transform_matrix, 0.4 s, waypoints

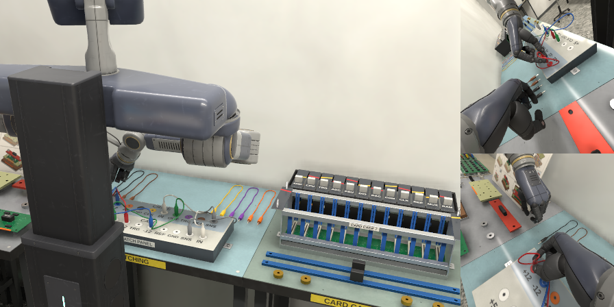R 354 235 84, -35 30 -89, 83 53 -16, 0, tips 9 38 123, 17 56 125, 6 45 62, -10 43 56, -21 42 51. L 433 365 73, 0 -1 -100, 0 100 -1, 6, tips 18 -32 106, 18 -62 108, 6 -43 74, -10 -40 66, -22 -39 59. Base. Camera -829 -551 787, 88 28 -39, 31 -95 1
right matrix: -0.422 0.835 -0.354 0.354 0.795 0.528 0.298 0.235 0.436 -0.156 -0.886 0.084; gripper: 0.000; thumb: 0.009 0.038 0.123; index: 0.017 0.056 0.125; middle: 0.006 0.045 0.062; ring: -0.010 0.043 0.056; little: -0.021 0.042 0.051
left matrix: -1.000 0.005 -0.001 0.433 0.005 1.000 -0.008 0.365 0.001 -0.008 -1.000 0.073; gripper: 0.006; thumb: 0.018 -0.032 0.106; index: 0.018 -0.062 0.108; middle: 0.006 -0.043 0.074; ring: -0.010 -0.040 0.066; little: -0.022 -0.039 0.059
base: 0.000 0.000 0.000

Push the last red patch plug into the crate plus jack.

right matrix: -0.421 0.835 -0.355 0.352 0.795 0.528 0.298 0.229 0.436 -0.157 -0.886 0.084; thumb: 0.018 0.066 0.111; index: 0.022 0.028 0.111; ring: -0.011 0.043 0.055; little: -0.022 0.042 0.051
left matrix: -1.000 0.005 -0.002 0.433 0.005 1.000 -0.008 0.365 0.002 -0.008 -1.000 0.073; little: -0.021 -0.040 0.059
